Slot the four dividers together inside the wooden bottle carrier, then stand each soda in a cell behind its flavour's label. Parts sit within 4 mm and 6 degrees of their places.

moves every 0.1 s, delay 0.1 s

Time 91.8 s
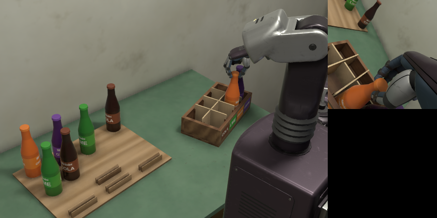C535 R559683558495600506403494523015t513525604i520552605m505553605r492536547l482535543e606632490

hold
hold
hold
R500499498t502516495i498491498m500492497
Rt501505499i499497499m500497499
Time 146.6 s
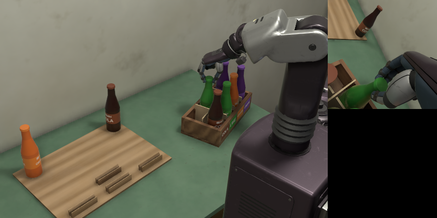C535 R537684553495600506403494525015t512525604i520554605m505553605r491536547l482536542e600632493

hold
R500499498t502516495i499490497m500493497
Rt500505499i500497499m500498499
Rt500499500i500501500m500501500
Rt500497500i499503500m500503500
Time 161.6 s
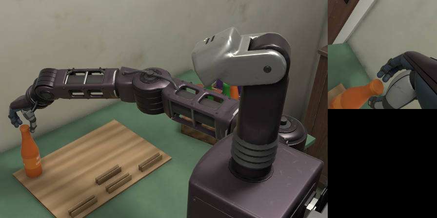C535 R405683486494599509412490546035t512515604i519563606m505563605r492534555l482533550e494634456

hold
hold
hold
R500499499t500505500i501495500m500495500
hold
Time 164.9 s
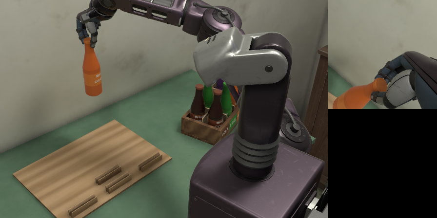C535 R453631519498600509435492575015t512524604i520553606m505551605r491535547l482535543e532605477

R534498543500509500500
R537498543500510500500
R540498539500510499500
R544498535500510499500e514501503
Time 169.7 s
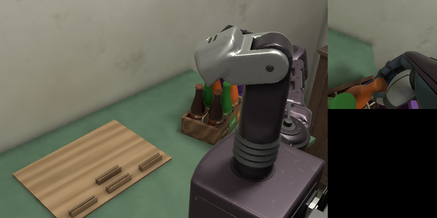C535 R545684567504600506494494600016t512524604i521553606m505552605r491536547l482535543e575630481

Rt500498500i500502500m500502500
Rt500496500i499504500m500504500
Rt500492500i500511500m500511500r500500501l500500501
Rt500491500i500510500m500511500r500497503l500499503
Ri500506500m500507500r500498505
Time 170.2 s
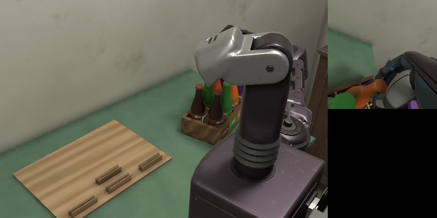C535 R545683567504600506494494600030t512517605i520560606m505559605r491536547l482535543e575630481

Rt500499500r500499503l500498504
Rr500500502l500500503
Rt500502500r500501503
R500493498l501500501
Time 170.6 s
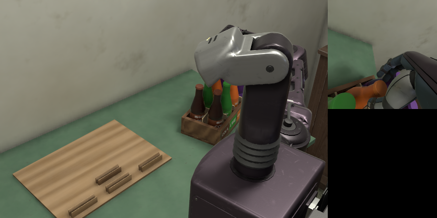C535 R545683567504600506494494600037t512514605i520564606m505563605r492534551l481533548e575630481

R500482498r500500503l501500501
R503472497501496500500t500501500
R510468494501489500500l500500501
R519471491500483500500r500500501
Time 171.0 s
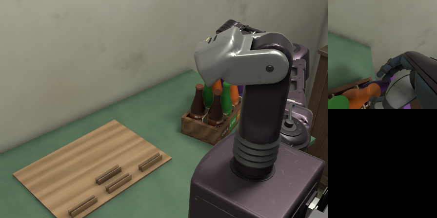C535 R546676567504600507491493599036t512515604i520563606m505563605r492534555l482533549e579628480

R525478490500480500500
R527484489500479500500
R528488488500479500500
R529489488500479500500
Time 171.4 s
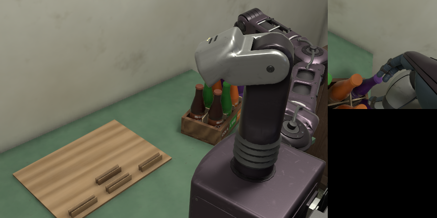C535 R556668563502600508464494593035t512515605i520563606m505563605r492534555l482533550e590629476

R530489488500479500500
R528490489500482500500
R523491490500486500500
R515494493500491499500
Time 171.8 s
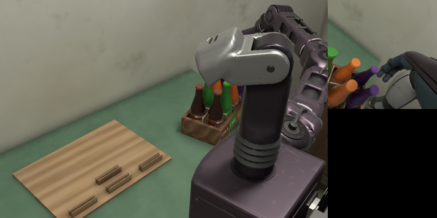C535 R568664559499600508440493580035t512515605i520563606m505563605r492534555l482533550e595629473

R506497496500495499500
R501499498
R499499499500500500500
hold
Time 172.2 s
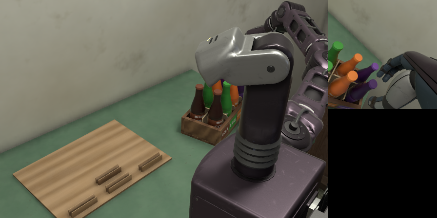C535 R571663558499600508435493576035t512515605i520563606m505563605r492534555l482533550e595629473

R499500498
R499500498
R497501497500498500500
R493502494500495500500
R488505491500491500500
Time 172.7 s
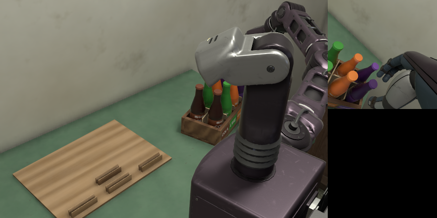C535 R569663557499600508433493574035t512515605i520563606m505563605r492534555l482533550e595629473

R485507488500486500500
R483508487500483500500
R483508486500482500500
R482508486500482500500
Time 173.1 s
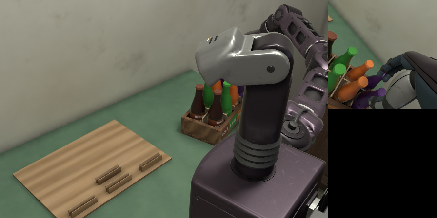C535 R563667553497600508419493558035t512515605i520563606m505563605r492534555l482533550e595630473

R483508487500482500500
R483509487500482500500
R483508487500482500500
R484507487500484500500
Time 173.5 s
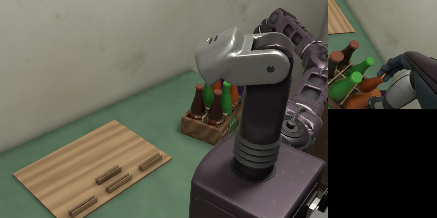C535 R557670549496600507408493539035t512515605i520563606m505563605r492534555l482533550e593630474

R486506489500488500500
R491504492500493500500
hold
R499500498500499500500
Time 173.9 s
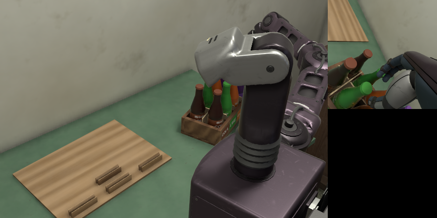C535 R553672545495600507403493524035t512515605i520563606m505563605r492534555l482533550e592630474

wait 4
R499500499
hold
hold
hold
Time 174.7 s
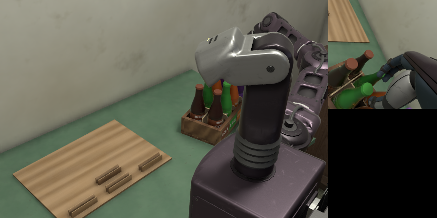C535 R553673545495600506403493524035t512515605i520563606m505563605r492534555l482533550e592630475

R496511499
R493522500
R494527500
R497525500
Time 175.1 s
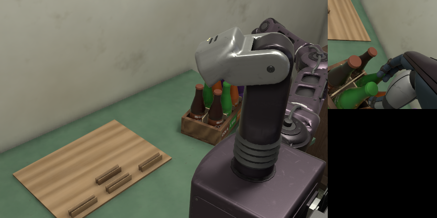C535 R551680546495600506403494524035t512516605i520563606m505563605r492534555l482533550e590631475

R499515499
hold
hold
hold
hold
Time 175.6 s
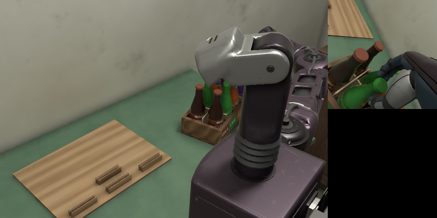C535 R551684546495600506403493524035t512516605i520563606m505563605r492534555l482533550e590632476

R500500499t500505500i500493500m500495500
hold
Rt500505500i500493499m500495500
Rt500504500i500493499m500495500
Rt500504500i500494500m500495500
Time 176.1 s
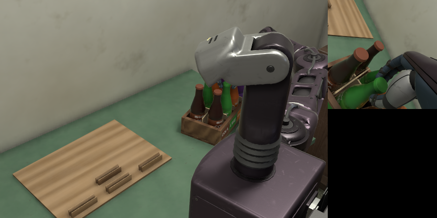C535 R551684546495600507403493524024t512520605i520556605m505558605r492534555l482533550e590632476

Rt500504500i500499500m500495500
Rt500500499i499501500m500495500
Rt500499500m500495500
Rt501505499i499496499m500498499
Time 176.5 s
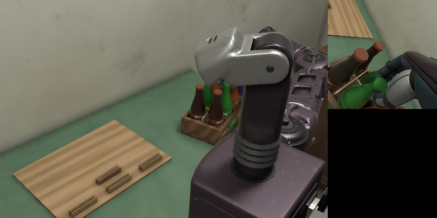C535 R551684546495600507403493524020t512522604i520555606m505552606r492534555l482533550e590632476

Rt501514497i499492498m500496498r500500498l501500499
Rt501515496l501500498
Rt501516496i499492498m500494498r500500497
R499494498t501516495i499491497m500494497l500500498
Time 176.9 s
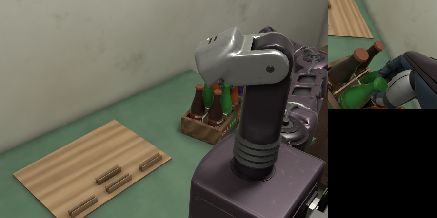C535 R551684546495600507403493524016t512524604i520554605m505552605r492534554l482533548e590632476

R499486498i499490497m500493497r500500498l500500498
R499476499500500500500t502516495r500500498
R499469498t502519494i498489497m499492496r500500498l500500498
R499463498t502521492i498488496m499491495r500500498
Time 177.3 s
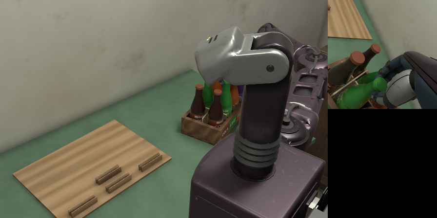C535 R551678546495600506403494524016t512525604i520554605m505552605r492534551l482533546e590631475

R500463498r500500498l500501498
R500466498t503521492m500491496r500500498
R499472498r500501498l500501498
R499480498
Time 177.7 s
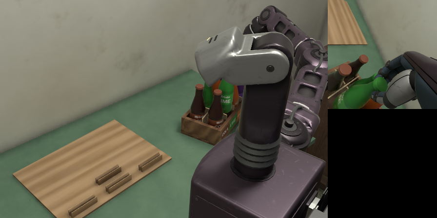C535 R551665546495600506403494524015t512525604i521554606m505552605r492534549l482534544e590629476

R499490498
hold
R499498498i497487495r500501499
hold
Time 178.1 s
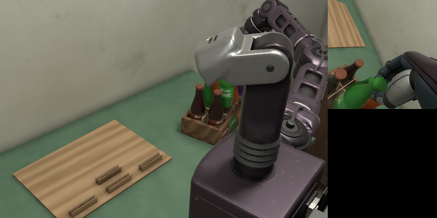C535 R551662546495600506403494524015t513525604i521554606m505552605r492535548l482535543e590628476

hold
hold
hold
R499498497
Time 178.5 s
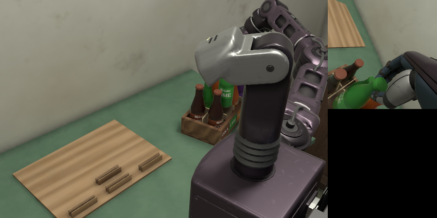C535 R551662546495600506403494524015t513525604i519554605m505552605r492536547l482535543e590628476

hold
hold
hold
R500506498
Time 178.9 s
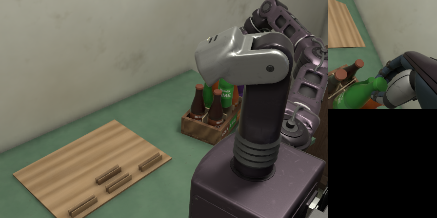C535 R551662546495600506403494524015t513525604i519554605m505552605r492536547l482535543e590628476

R500516497
R501526497
R501531497
R500533497
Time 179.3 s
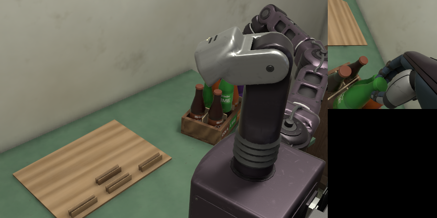C535 R551670545495600506403494524015t513525604i519554605m505552605r492536547l482535543e591630475

R499531498
R499524498
R500515498
R500506498
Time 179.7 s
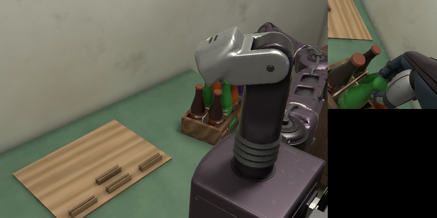C535 R551682545495600506403494524015t513525604i519554605m505552605r492536547l482535543e591632475

hold
hold
Rt501521492
hold
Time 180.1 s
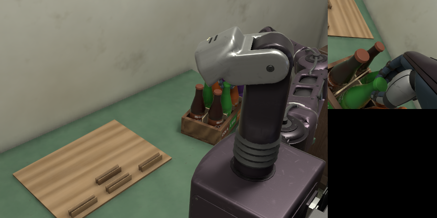C535 R551684545495600506403494524015t513525604i519554605m505552605r492536547l482535543e591633475

hold
hold
hold
hold
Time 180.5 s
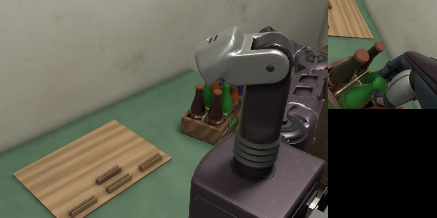C535 R551684545495600506403494524015t512525604i519554605m505552605r492536547l482535543e591632475

Rt501511497i499493498m500496498
Rt501500500i500499500m500499500
Rt500498500i500502500m500502500
Rt500496500i500504500m500504500
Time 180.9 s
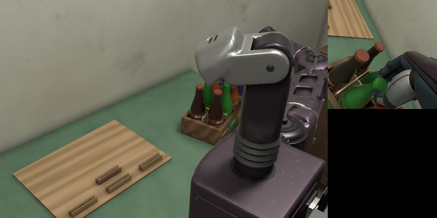C535 R551684545495600506403494524018t512523605i520554606m505553605r492536547l482535543e591632475

Rt500492500i500509500m500510500r500500501l500500501
R500499498t500492500i500510500m500511500r500497503l501498502
Rt500495500i500505500m500510500r500499505l500499504
Rr500499503l500499503
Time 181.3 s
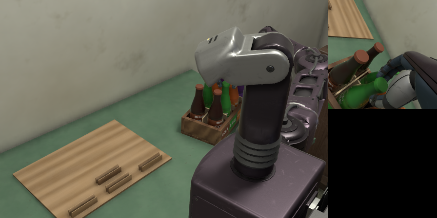C535 R551683545495600506403494524035t512516605i520564606m505563605r492534549l482534544e591632475

Rm500499500r500500502
Rr500501503l500500501
R499493499l500500501
R499482499r499500503l500500501
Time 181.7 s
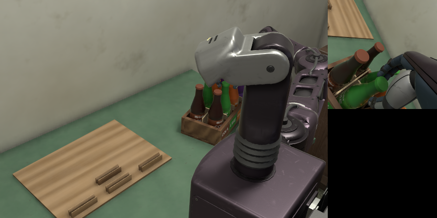C535 R551683545495600506403494524036t512515604i519564606m505564605r492535553l482533547e591632475

R502473500500504500500l500500501
R507470503500511500500l500500501
R512473507500517500500r500500501l500500501
R517478510500520500500l501500501
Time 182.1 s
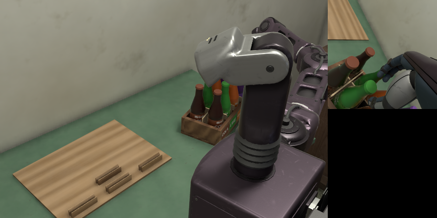C535 R553673546496600507406494533036t512515604i519564606m505564605r491534555l482533548e594631473

R520483512500520500500l501500501
R521487514500520500500
R522489515500520499500l500500501
R523489515500520499500
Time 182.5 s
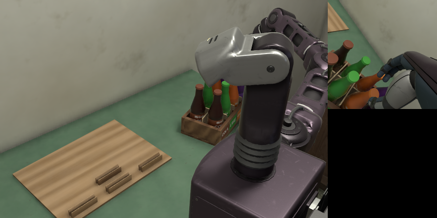C535 R561667552497600507419494559036t512515604i519564606m505564605r491534556l482533549e596630472

R521489513501517500500
R517490511501513500500
R511494507500509500500
R504497502
